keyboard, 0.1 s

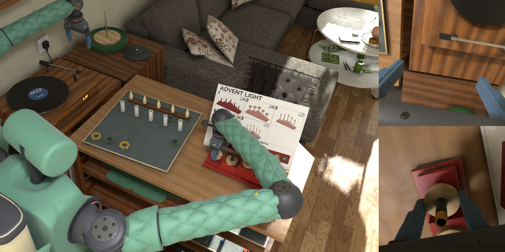R 202 1290 1198, 0 100 0, 46 0 89, 49. L -482 1071 1709, 0 100 0, -87 0 49, 110. Camera 1361, 4 69 73, 100 -6 0

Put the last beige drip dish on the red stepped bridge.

R> f6 x9
